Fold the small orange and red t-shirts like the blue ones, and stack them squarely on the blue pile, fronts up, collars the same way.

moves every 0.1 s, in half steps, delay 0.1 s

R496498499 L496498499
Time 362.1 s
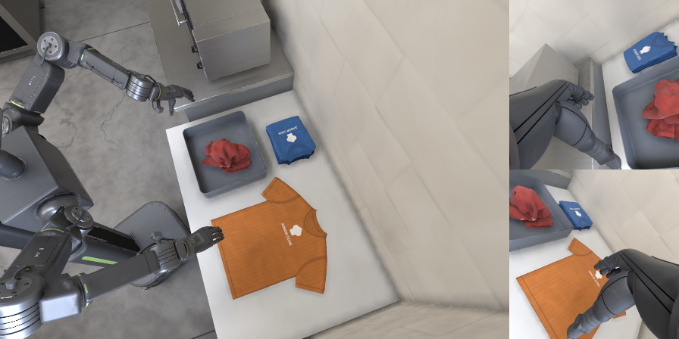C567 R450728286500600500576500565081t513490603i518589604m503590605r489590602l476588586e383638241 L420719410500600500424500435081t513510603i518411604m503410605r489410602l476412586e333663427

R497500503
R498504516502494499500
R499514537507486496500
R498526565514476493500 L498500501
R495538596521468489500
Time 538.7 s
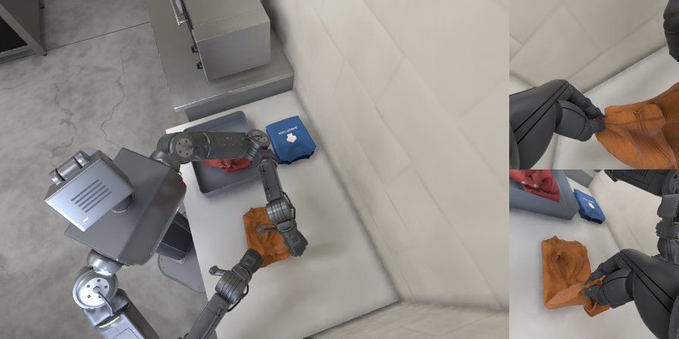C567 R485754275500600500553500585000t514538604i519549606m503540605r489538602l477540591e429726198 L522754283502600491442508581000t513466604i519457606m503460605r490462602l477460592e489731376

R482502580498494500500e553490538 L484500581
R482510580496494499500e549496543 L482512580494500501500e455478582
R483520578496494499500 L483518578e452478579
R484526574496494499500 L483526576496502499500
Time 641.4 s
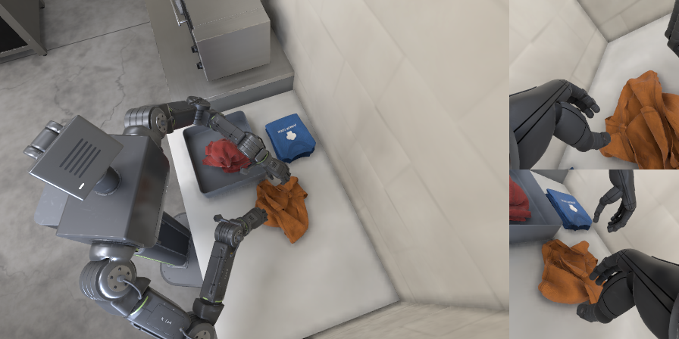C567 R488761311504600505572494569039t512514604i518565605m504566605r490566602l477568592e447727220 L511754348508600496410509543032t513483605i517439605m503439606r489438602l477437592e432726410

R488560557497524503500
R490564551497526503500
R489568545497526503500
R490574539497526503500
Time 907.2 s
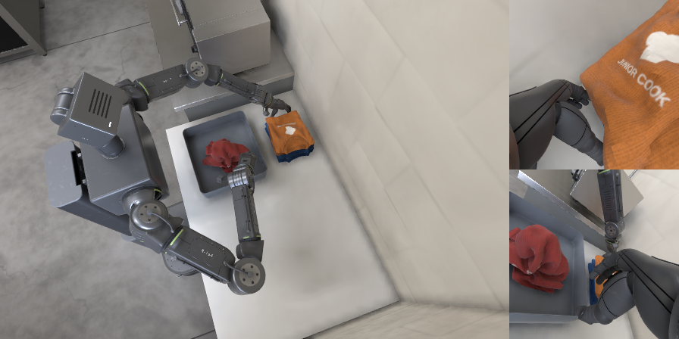C567 R480750361501599514510486599044t513511604i518567605m503568605r490568602l477569592e484707257 L517793446505599487407500464081t512511603i518411604m503410606r490410603l477414587e431708440

L498498493
L500498490
L501498486500498500500
L501498486
L501498486t501500500i500499500
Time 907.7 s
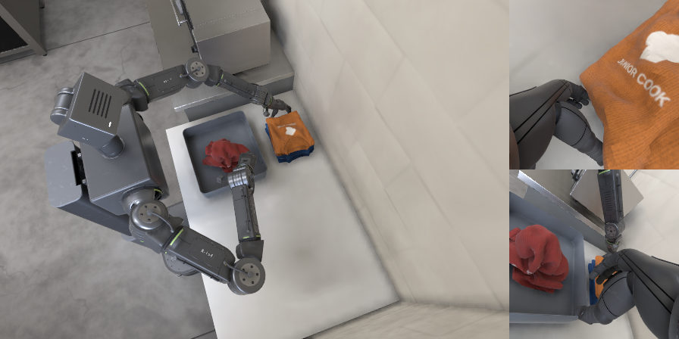C567 R480750361501599514510486599044t513511604i518567605m503568605r490568602l477569592e484707257 L518793445505599487407500464081t512511603i518411604m503410606r490410603l477414587e431708440

L499496485500498498500
Lt501499500
hold
L497498497t501499500
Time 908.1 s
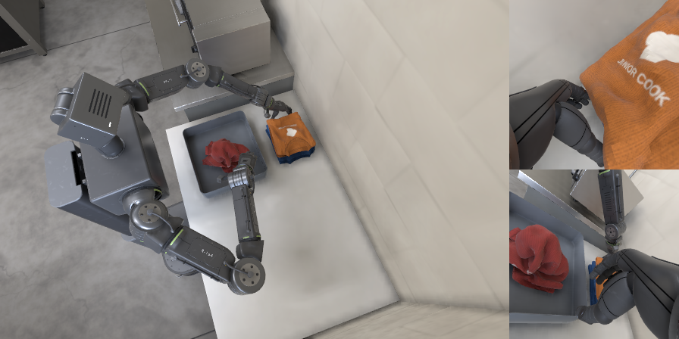C567 R480750361501599514510486599044t513511604i518567605m503568605r490568602l477569592e484707257 L518793443505599487407500463081t512510603i518410604m503410606r490410603l477414587e432707439

hold
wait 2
L494492509t501497502i500502501m500501500r500501500l500502501
L487482521t500488502i500507502m500507500r500507500l500506503
L480464532502500500500t500484501i500512501m500512499r500512500l500510505
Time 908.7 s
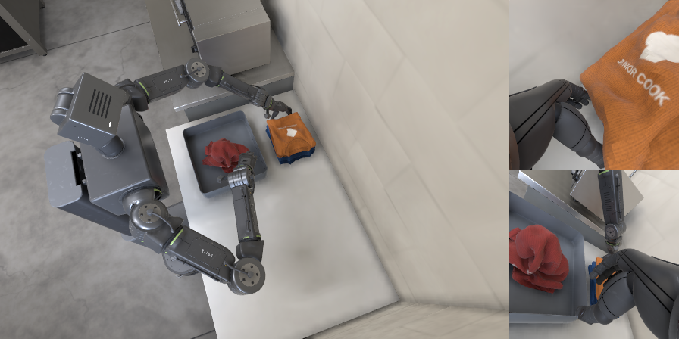C567 R480750361501599514510486599044t513511604i518567605m503568605r490568602l477569592e484707257 L518793443506599487407500463081t513510603i517411604m503411606r490410603l477414587e431707439

L473448535504502499500i500512500m500511499r500511499l500505502
L471432526507504498500t500497500i500510500m500511500r500510499l500505502
L471420518509504498500t500498500i500503500m500506501r500504500
L471414507511506498500t500495500i500501500m500501500r500504500e463438542
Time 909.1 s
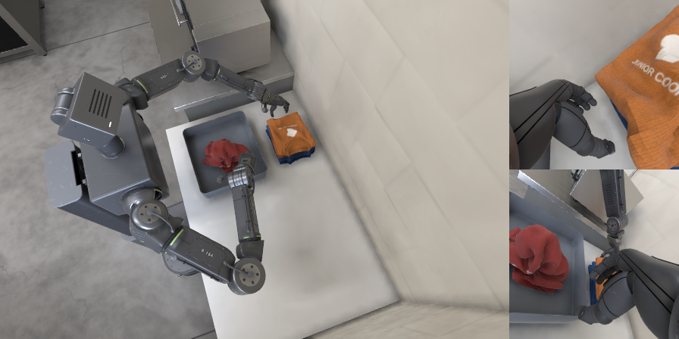C567 R480750361501599514510486599044t513511604i518567605m503568605r490568602l477569592e484707257 L515786448506599489407501463058t513495604i517425605m503424605r490424602l477423591e427702445

L471414501511508497500t500485499i500504500m500501500e464440538
L464416495509516496500t500499500i501500500e456438539
L457420490509524498500t500504500i500501500
L450426484507530498500m500501500
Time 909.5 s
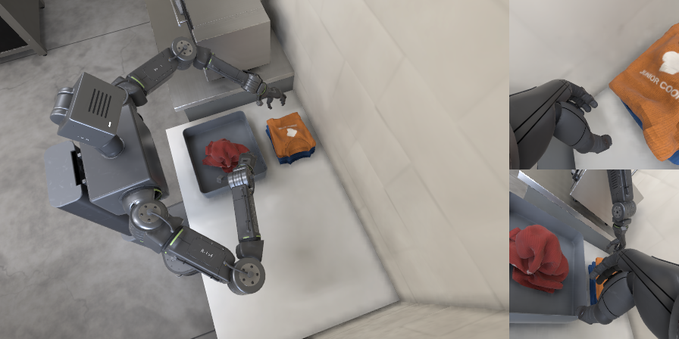C567 R480750361501599514510486599044t513511604i518567605m503568605r490568602l477569592e484707257 L511773450507600494406505467046t513486604i518428606m503427605r490427602l477426592e421693452

L444432478506534499500
L437440472504534499500
L434444467504534499500
L431450462504534499500e434474527
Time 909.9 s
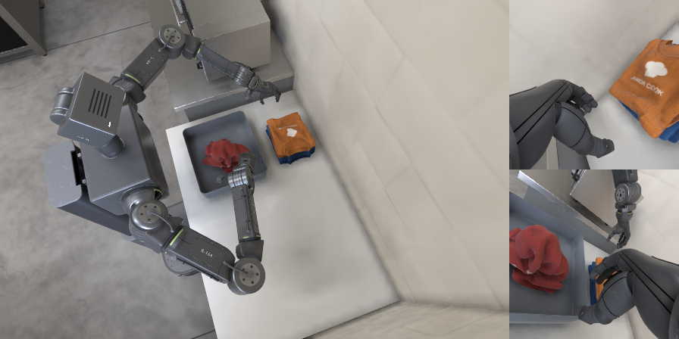C567 R480750361501599514510486599044t513511604i518567605m503568605r490568602l477569592e484707257 L504762447508600497402508483053t513493604i517428606m503428605r490428602l477426592e412685458

L429454460504536499500e432480525
L428460460504538499500e435486521
L429464462504540499500e434490519
L430470464502540500500e434494517
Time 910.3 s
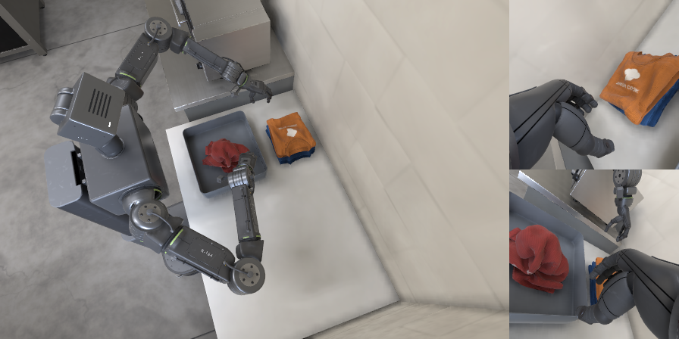C567 R480750361501599514510486599044t513511604i518567605m503568605r490568602l477569592e484707257 L493755442509600499400509502053t513493604i517428606m503428605r490428602l477426592e401681462

L432472467500542500500
L432476467500542500500
L432480465500542500500e444506509
L434482465500544500500e447512508
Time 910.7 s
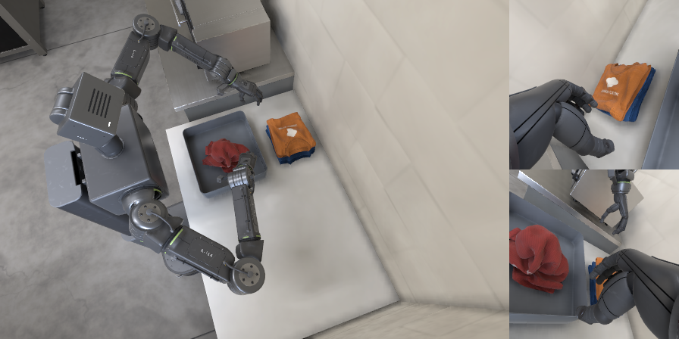C567 R479750361501599514510486599044t513511604i518567605m503568605r490568602l477569592e484707257 L481750436509600498404509526053t513493604i517428606m503428605r490428602l477426592e388680465

L436486466500542502500e453514505
L443490472498538501500e462510503
L454494476498530501500
L471496485
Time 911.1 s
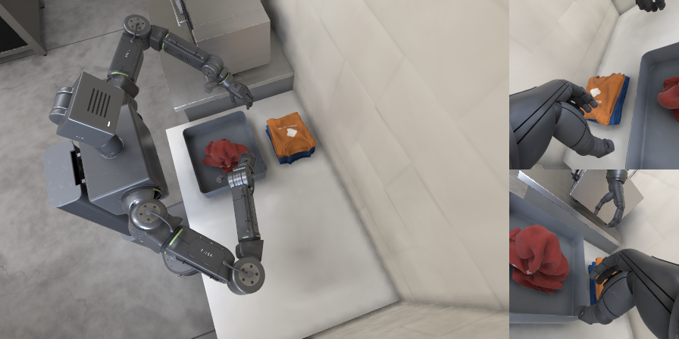C567 R479750361501599514510486599044t513511604i518567605m503568605r490568602l477569592e484706257 L472748431508600497412509546053t513493604i517428606m503428605r490428602l477426592e381682466

hold
hold
hold
L499500498
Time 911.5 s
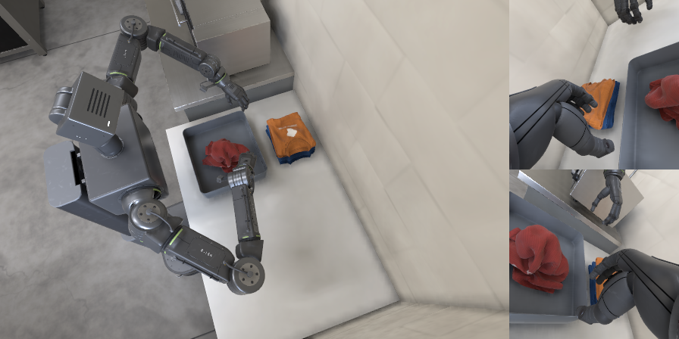C567 R480750361501599514510486599044t513511604i518567605m503568605r490568602l477569592e484706257 L469747430508600495414509551053t513493604i517428606m503428605r490428602l477426592e380682466

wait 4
L500500500
hold
hold
hold
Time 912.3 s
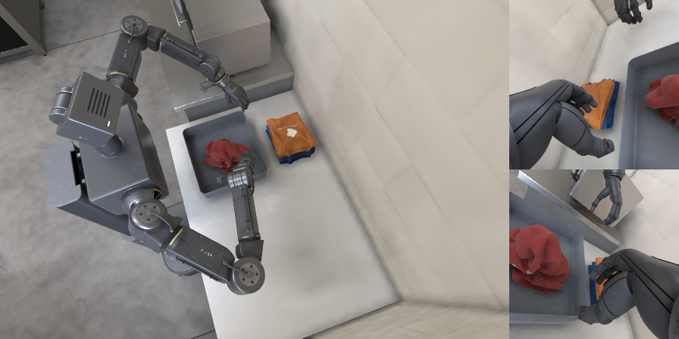C567 R479750361501599514510486599044t513511604i518567605m503568605r490568602l477569592e484706257 L470748430508600495414509551053t513493604i517428606m503428605r490428602l477426592e380682466

hold
R499496498 L499496498
R499484498e500488500 L499484498e504484499
R499466498e500470500 L499466498e504466499
R498446500e500452500 L499446498e502450500
R498432500e502438500 L499432498e500440500
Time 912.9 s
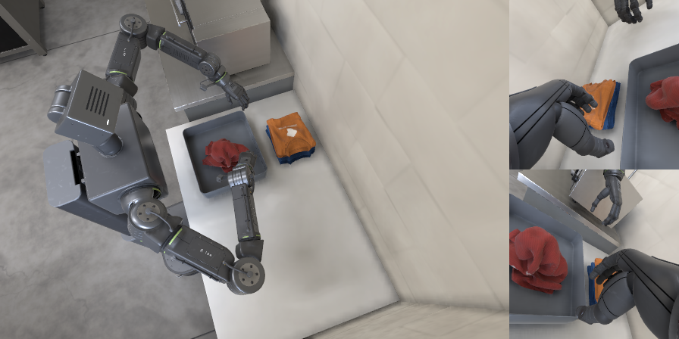C567 R480746361501599514510486599044t513511604i518567605m503568605r490568602l477569592e484703257 L470744430508600495414509551053t513493604i517428606m503428605r490428602l477426592e380679466

R496426499e502434500 L498426500e500436500
R498430500e502434500 L496430499e502436500
R499434498e500436500 L498434500e502436500
R499436498e500436500 L499434498e502436500
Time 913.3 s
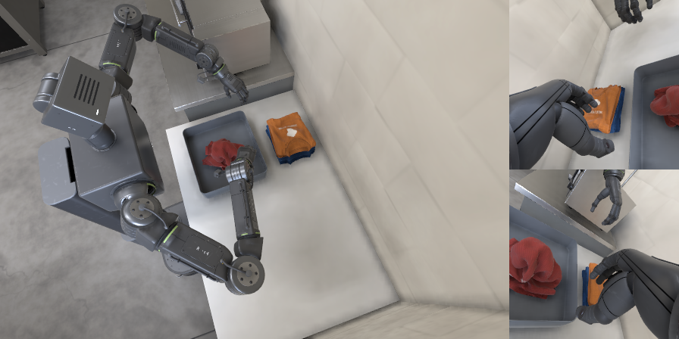C567 R479737361501599514510486599044t513511604i518567605m503568605r490568602l477569592e485695257 L470734430508600495414509551053t513493604i517428606m503428605r490428602l477426592e380671466

R499440498e500438500 L499440498e504438499
R499450498e498444500 L499450498e506442499
Re500462500 Le508460502
hold
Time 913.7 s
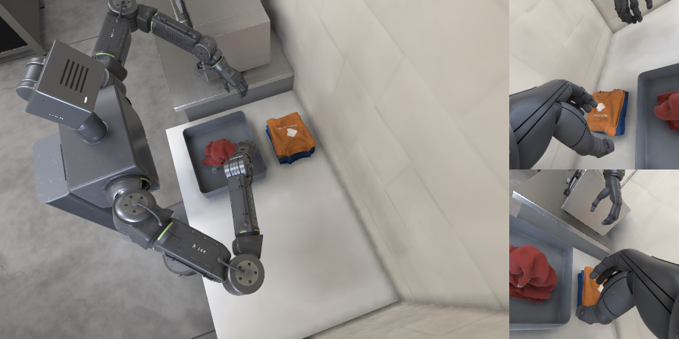C567 R480728361501599514510486599044t513511604i518567605m503568605r490568602l477569592e484686257 L470725430508600495414509551053t513493604i517428606m503428605r490428602l477426592e380661466

hold
R498496500
L499496498
hold
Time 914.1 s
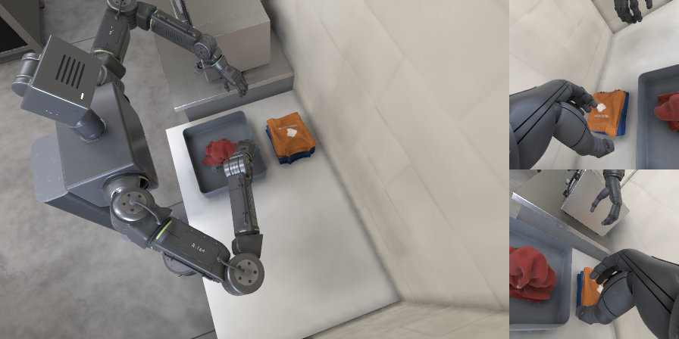C567 R480727361501599514510486599044t513511604i518567605m503568605r490568602l477569592e484683257 L470725430508600495414509551053t513493604i517428606m503428605r490428602l477426592e380659466

hold
L486506490502506500500t500498500i500502500m500502500r500503500l500501500
L476516482502512500500t500495500i500504500m500505500r500505500l500504500
L458534469501520502500t500495500i500504500m500505500r500505500
L444546460501526502500t500495500i500505500m500505500r500504500l500503500
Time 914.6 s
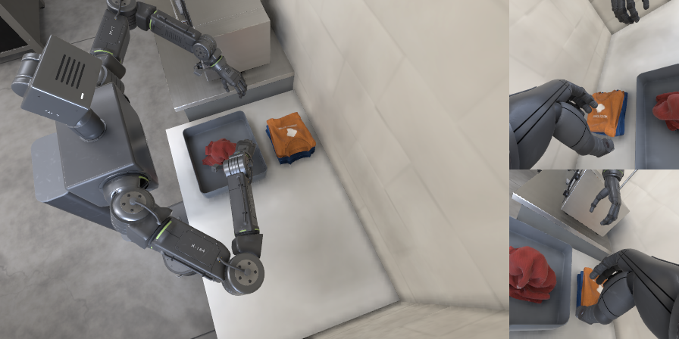C567 R479727361501599514510486599044t513511604i518567605m503568605r490568602l477569592e484683257 L468726429507600496416508554047t513490604i517431606m503431605r490431602l477429592e379660466

L435556453503530503500i500502500m500501500l500503500
L429560452503534503500t501489499i500505500m500503500
L429562452503534505500t500498500i500502500m500501500
L432562450503534505500t500502500i501500500
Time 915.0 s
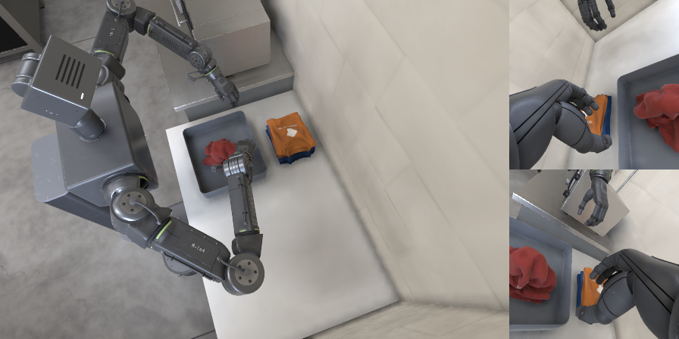C567 R479727361501599514510486599044t513511604i518567605m503568605r490568602l477569592e484683257 L460733423506600496424507565038t513485604i517434606m503434605r490434602l477432592e377662466

L434564451503534505500i500499500
L434564451503532503500
L434566451503532503500
L433568453503530503500
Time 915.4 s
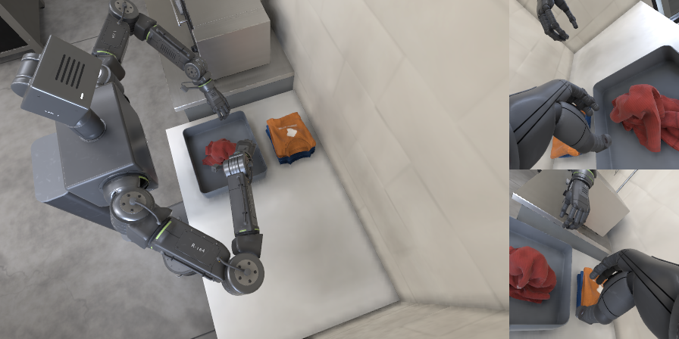C567 R479727361501599514510486599044t513511604i518567605m503568605r490568602l477569592e484683257 L449743416503600497437504578039t513486604i518435606m503435605r490434602l477432592e377665466

L435568453503528503500
L437570454501528502500e511538497
L437570454501528502500e516542494
L441570455502528500500
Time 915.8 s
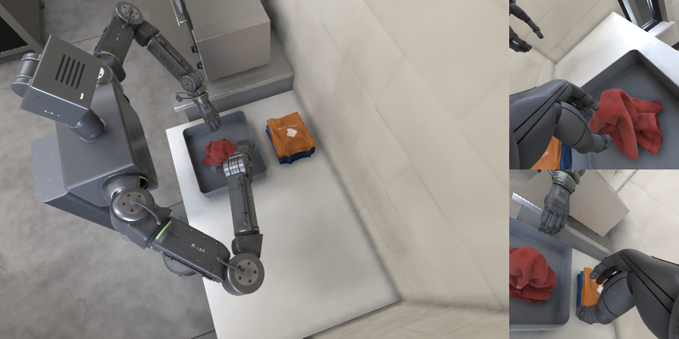C567 R479727361501599514510486599044t513511604i518567605m503568605r490568602l477569592e484683257 L439754409501600499450501586039t513487604i517435606m503435605r490434602l477432592e379670465

L447560462502522500500
L460548470502518500500
L474530481
hold
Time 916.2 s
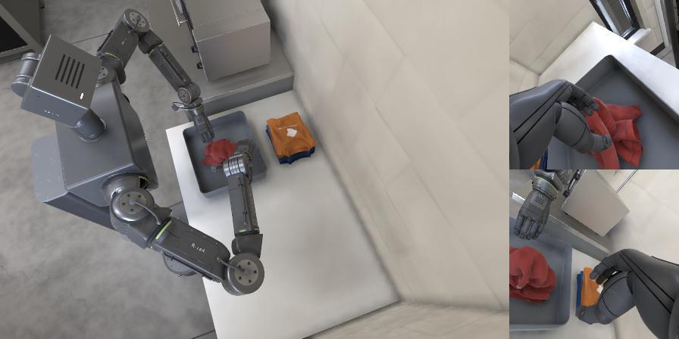C567 R479727361501599514510486599044t513511604i518567605m503568605r490568602l477569592e484683257 L431765403500600500462500593039t513487604i517435606m503435605r490434602l477432592e381676464

hold
L497500497
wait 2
L498506508502502499500
L500516518503504497500
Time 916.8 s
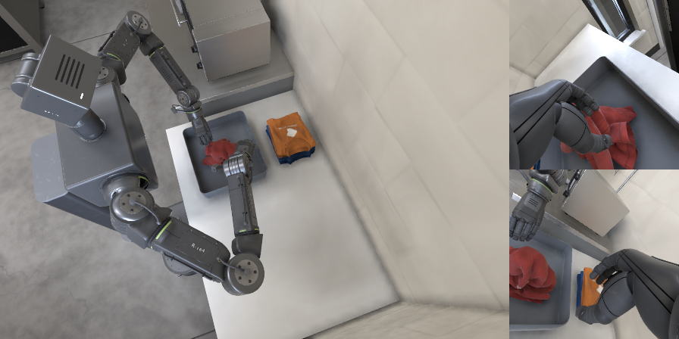C567 R479727361501599514510486599044t513511604i518567605m503568605r490568602l477569592e484683257 L430766402500600500464500593039t513487604i517435606m503435605r490434602l477432592e382676464

L501528531503508495500e490514498
L500540541504512491500
L502550544505514489500
L502556542505514489500
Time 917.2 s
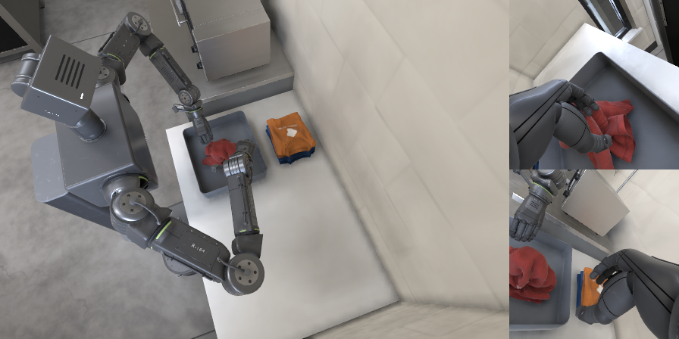C567 R479727361501599514510486599044t513511604i518567605m503568605r490568602l477569592e484683257 L430770406502600501467499594039t513487604i517435606m503435605r490434602l477432592e381678464

L506562532505514489500
L508568525504514491500
L510570517504512491500
L507570512
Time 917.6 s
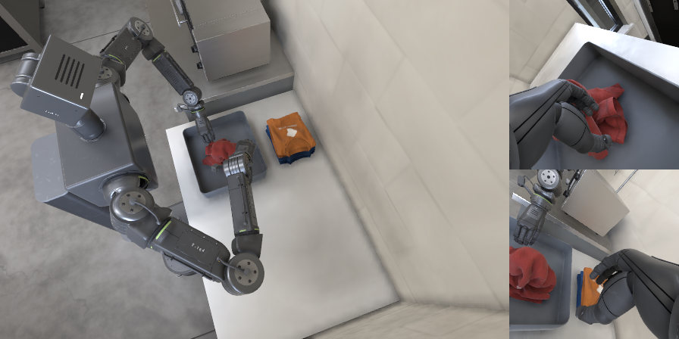C567 R479727361501599514510486599044t513511604i518567605m503568605r490568602l477569592e484683257 L431779412508600503474499597039t513487604i517435606m503435605r490434602l477432592e382683463

L504562507503506497500
L503550505
L500530500500502498500
hold
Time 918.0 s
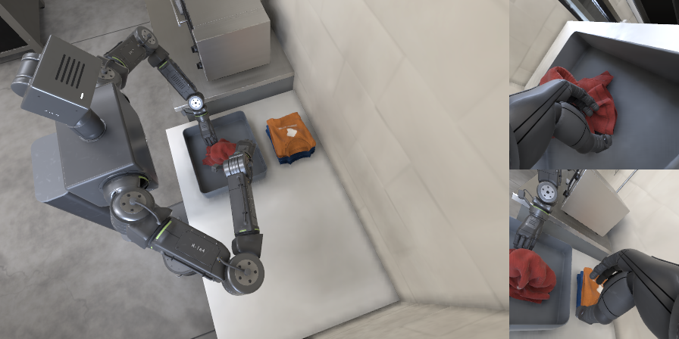C567 R479727361501599514510486599044t513511604i518567605m503568605r490568602l477569592e484683257 L432790414511599504479498598039t513487604i517435606m503435605r490434602l477432592e384690460

L500504498
hold
hold
hold
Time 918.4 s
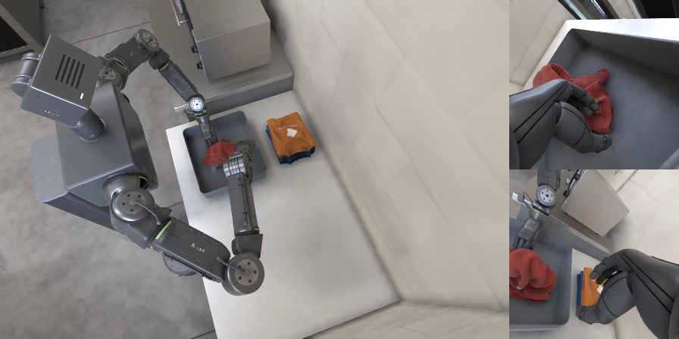C567 R479727361501599514510486599044t513511604i518567605m503568605r490568602l477569592e484683257 L433792414511599504479499598039t513487604i517435606m503435605r490434602l477432592e384691460

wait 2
L498508500500500502500
L500518500499500504500
L502524500499498506500
L502524499499498506500
L502522499499498506500e517518490
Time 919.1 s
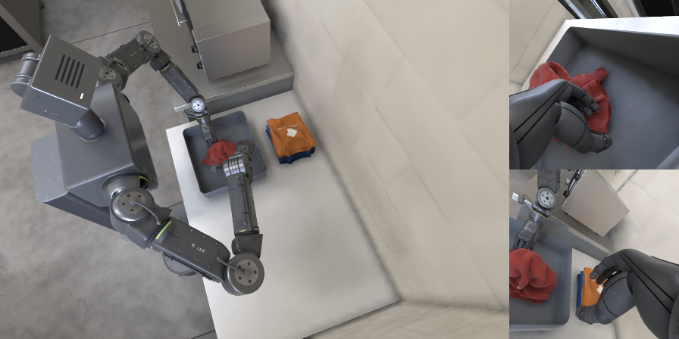C567 R479727361501599514510486599044t513511604i518567605m503568605r490568602l477569592e484683257 L433794414510599504479499598039t513487604i517435606m503435605r490434602l477432592e385693459

L500518500499498504500e514512493
hold
hold
hold
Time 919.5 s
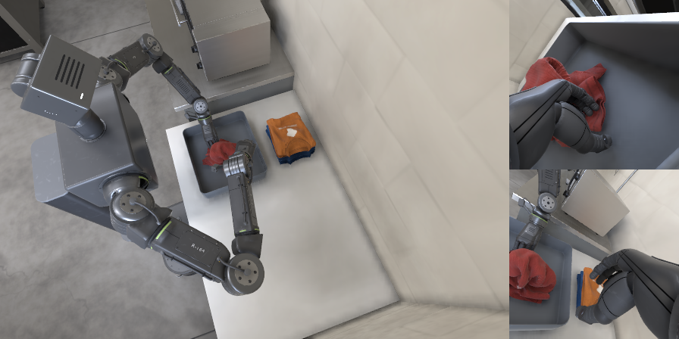C567 R479727361501599514510486599044t513511604i518567605m503568605r490568602l477569592e484683257 L433796414507600502477499597039t513487604i517435605m503435605r490434602l477432592e387695458

L500506500
Li501499500
hold
Lt500497500i500502500m500503500r500503500l500501500
L498504501t500495500i500504500m500505500r500505500l500503500
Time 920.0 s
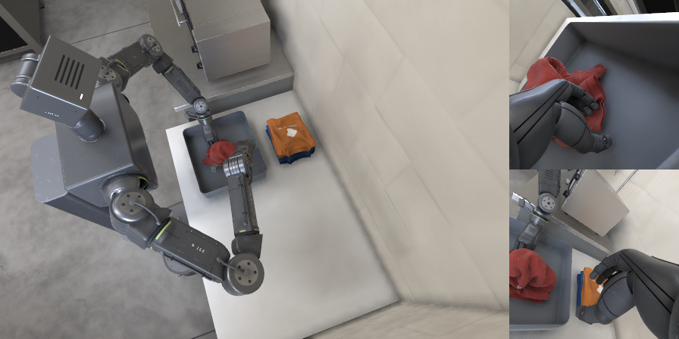C567 R479727361501599514510486599044t513511604i518567605m503568605r490568602l477569592e484683257 L433796414507600502477500597039t513487604i518435605m503435605r490434602l477432592e387695458

L498502501m500505500
L498502501502500500500t500496500i500504500m500505500r500505500l500503500
Lt500496500i500504500m500505500r500505500l500503500
Lt500496500m500505500r500504500l500503500
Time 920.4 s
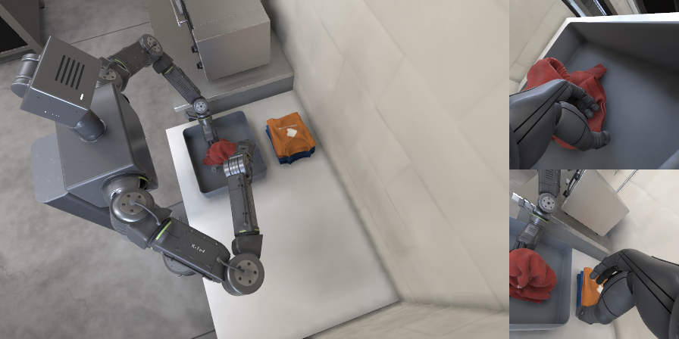C567 R480727361501599514510486599044t513511604i518567605m503568605r490568602l477569592e484683257 L433796414507600502477499597028t513481604i518439605m504442605r490441602l477436592e387695458

Lt500496500i500504500m500505500r500504500l500504500
Lt500496500m500505500r500504500
Lt500496500i500503501m500505500r500504500l500504500
Lt500496500i500503501m500505500r500504500l500505500
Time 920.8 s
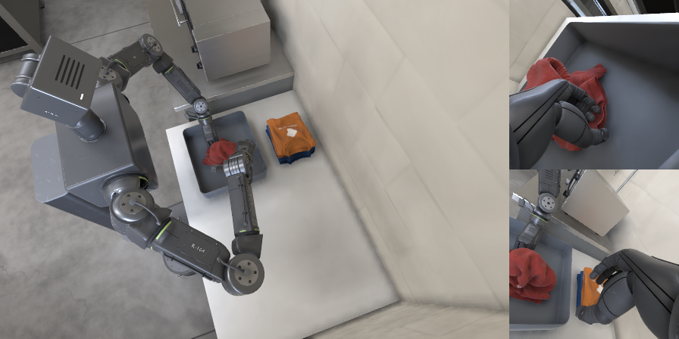C567 R479727361501599514510486599044t513511604i518567605m503568605r490568602l477569592e484683257 L433796414507600502477499597020t513477604i517442605m504447605r490445602l477440592e387695458

Lt500496500i500504500m500505500r500504500l500505500
Lt499496500i500506500m500506500r500504500l500506500
Lt499496500i500506500m500506500r500505500l500506500
Lt500496500i500505500m500506500r500505500l500506500
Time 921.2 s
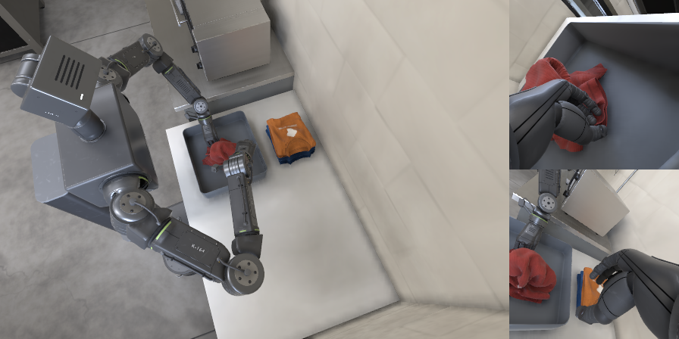C567 R479727361501599514510486599044t513511604i518567605m503568605r490568602l477569592e484683257 L433796414507600502477499597010t513472605i517446605m503453606r490450602l477447592e387695458

Lt500495500i500506500m500506500r500505500l500506500
Lt500495500i500506500m500506499r500505500l500506500
Lt500495500i500505500r500505500l500506500
Lt500494500i500506500m500504499r500505500l500506499
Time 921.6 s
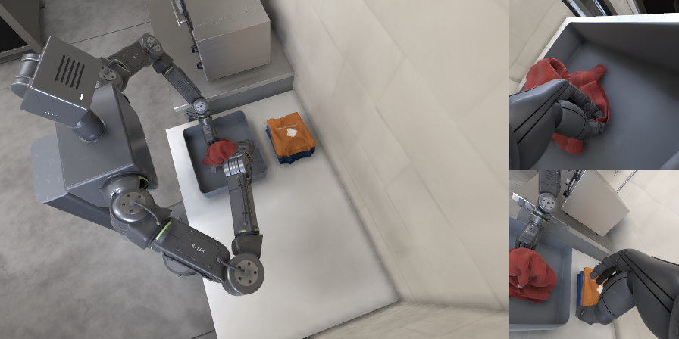C567 R479727361501599514510486599044t513511604i518567605m503568605r490568602l477569592e484683257 L433796414507600502477499597000t513468605i517454606m503459606r490457602l477455592e387695458

Lt500492499i500506499r500505500l500505499
Lt500491499i500507499r500503500
Lt500490497i500504498
Lt501482494i499509497m501506497
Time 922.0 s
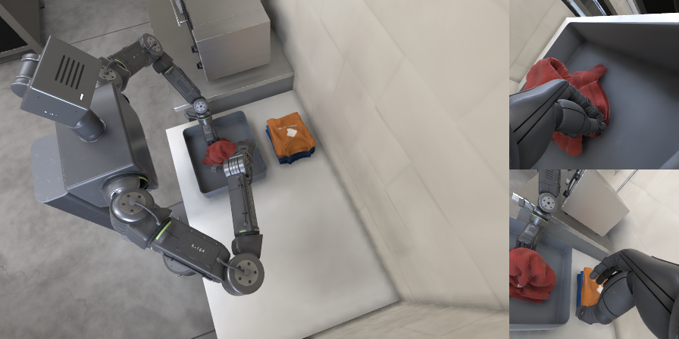C567 R479727361501599514510486599044t513511604i518567605m503568605r490568602l477569592e484683257 L433796414507600503477499597000t513467606i518456606m503459607r490462602l476460591e387695458

Lt502471488i499514494m501509495
Lt503469487i499515493
L500502502
L500492500
